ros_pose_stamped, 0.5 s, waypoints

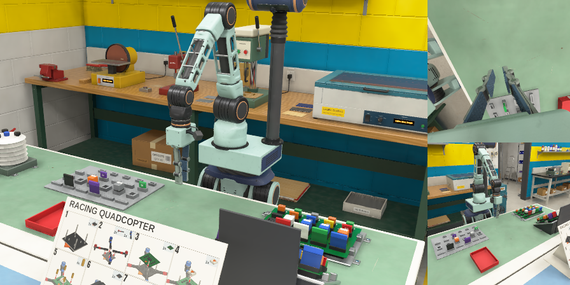R 372 -4 115, -1 0 -100, 100 1 -1, 23. Base. Camera 1628 828 744, -83 -47 -32, -50 87 2
pose: {position: {x: 0.3722, y: -0.0040, z: 0.1147}, orientation: {x: -0.702, y: -0.712, z: 0.001, w: 0.004}}
gripper: {position: 0.0230}
base: {forward: 0.0000, left: 0.0000, turn_left: 0.000}

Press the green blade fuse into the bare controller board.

pose: {position: {x: 0.3511, y: -0.1879, z: 0.0939}, orientation: {x: -0.702, y: -0.712, z: 0.001, w: 0.003}}
base: {forward: -0.0001, left: 0.0000, turn_left: 0.000}
